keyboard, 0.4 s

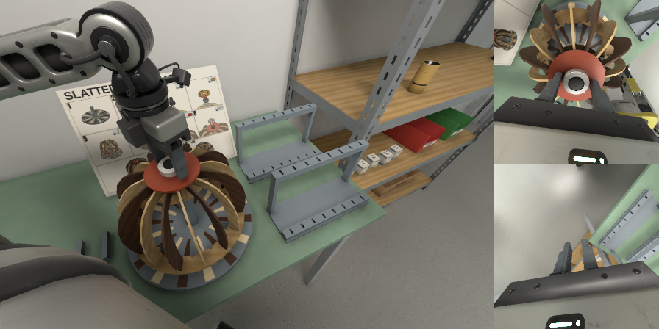R 381 225 157, 0 100 0, -95 0 32, 20. L -144 273 267, 1 100 0, 79 -1 -62, 55. Base. Head 26 46. Camera 498, 0 72 70, 100 0 0

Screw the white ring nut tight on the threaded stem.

L> r1 w1 q45 j1
